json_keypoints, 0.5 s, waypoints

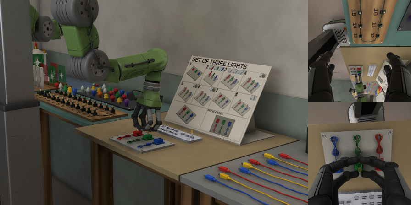R 331 -153 39, -17 5 -98, 12 99 3, 0, tips 18 -8 130, 18 6 130, -18 9 132, -18 -9 131. L 401 261 201, -6 -37 -93, 99 -14 -1, 126, tips 18 74 147, 18 -74 147, -18 -74 147, -18 74 147. Base. Camera -715 -1334 489, 66 72 -21, 73 -68 0
{"right": {"points": [351.8, -158.5, 156.7, 330.1, -163.0, 38.4, 332.5, -143.1, 38.9], "thumb": [18.5, -7.6, 129.8], "index": [18.4, 5.7, 129.8], "middle": [-18.4, 9.2, 131.6], "ring": [-18.4, -9.3, 131.3]}, "left": {"points": [407.9, 304.7, 312.2, 473.5, 250.4, 200.4, 328.8, 270.8, 201.2], "thumb": [18.4, 74.0, 146.6], "index": [18.4, -74.1, 146.5], "middle": [-18.4, -74.1, 146.5], "ring": [-18.4, 74.1, 146.5]}, "base": [0.0, 0.0, 0.000]}

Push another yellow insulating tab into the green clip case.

{"right": {"points": [350.8, -158.7, 154.6, 329.2, -163.4, 36.2, 331.6, -143.2, 36.7], "thumb": [18.5, -8.6, 129.5], "index": [18.4, 6.7, 129.8], "middle": [-18.4, 7.2, 129.6], "ring": [-18.4, -7.3, 129.2]}, "left": {"points": [407.7, 304.8, 312.2, 473.4, 250.5, 200.5, 328.7, 270.9, 201.1]}}
